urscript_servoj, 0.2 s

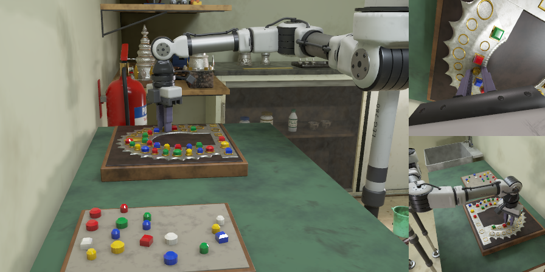R joints 88 96 -96 85 96 -85 -34, 645 -412 55, 0 0 -100, -52 86 0, 22. Torso joints 595. Base. Camera 743 753 364, -17 -94 -28, -98 18 1
servoj([1.5323, 1.6671, -1.6691, 1.4869, 1.6723, -1.4827, -0.5981])
rq_move(204)
set_torso([0.595])
set_base([0.000, 0.000, 0.0000])

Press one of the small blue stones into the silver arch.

rq_move(190)
set_base([0.000, 0.000, -0.0002])
